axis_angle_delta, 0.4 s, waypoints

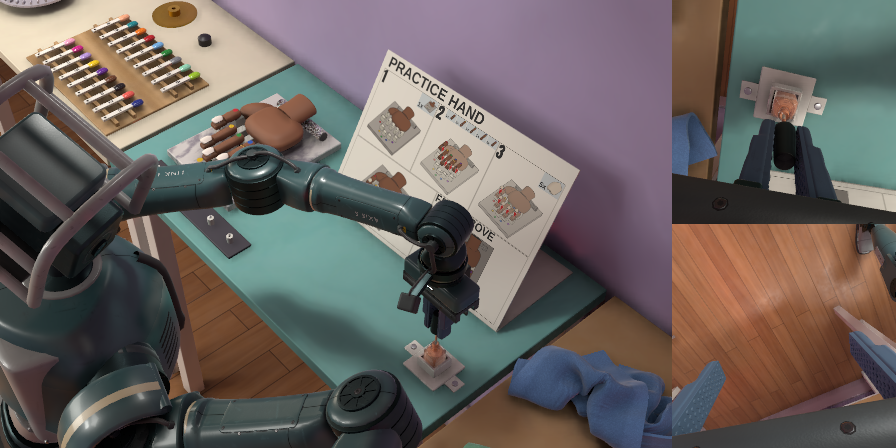R 58 -589 950, 0 0 -100, 0 100 0, 110. L 517 -124 884, 0 1 -100, -26 97 1, 18. Base. Camera 32 -912 2045, 27 65 -72, 91 -41 -3

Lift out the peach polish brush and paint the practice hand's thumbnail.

left position: 0.0 0.0 -2.9; rotation: 0.17 0.97 -0.14 0.2; gripper: 0.8
base: 0.0 0.0 0.0
